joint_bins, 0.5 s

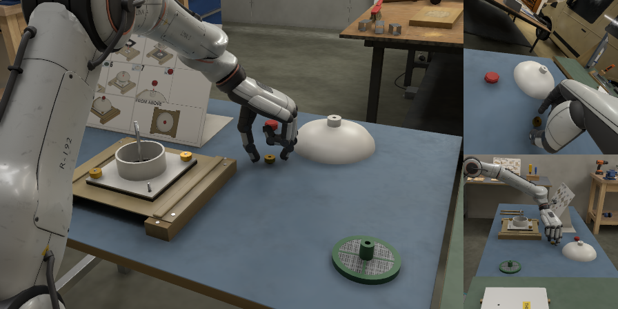R joints -11 39 78 -61 67 73, 772 24 24, 0 -1 -100, 53 -85 0, 26, tips 22 34 176, 22 100 178, 9 62 106, -14 57 94, -31 56 85. Torso joints 416. Base. Camera -95 -347 526, 78 42 -47, 46 -89 -4

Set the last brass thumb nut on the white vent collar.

128 128 128 128 128 128 30 128 132 128 128 124 128 128 128 128 128 128 128 128 128 128 128 128 128 128
